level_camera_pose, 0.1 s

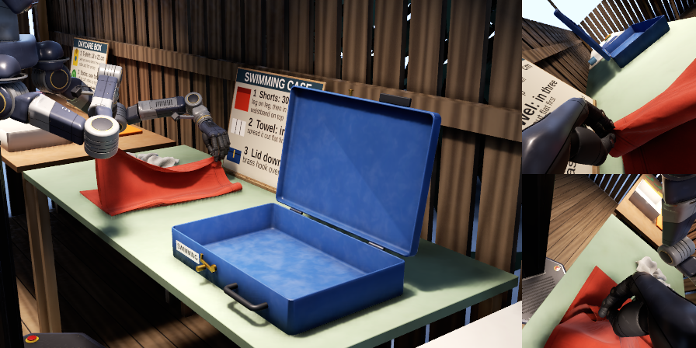R -510 502 2087, 10 98 -15, -52 18 84, 0, tips 14 55 118, 23 46 122, 4 59 126, -13 50 122, -28 52 109. L -169 613 2312, 16 96 -22, -55 27 79, 0, tips 17 -50 119, 22 -61 126, 4 -55 125, -12 -51 122, -28 -52 109. Base. Camera 716, 0 28 96, 100 1 0
R372625772510598485448518584000t500500500i500500500m500500500r500500500l500500500 L458653828516596478445527579000t500500500i500500500m500500500r500500500l500500500 B500500500

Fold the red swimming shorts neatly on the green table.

R369632777512598484448520583000t506521486i497490494m501486494r500501500l500501500 L457655830517595475445531578000t504475485i498526489m501510495r500499500
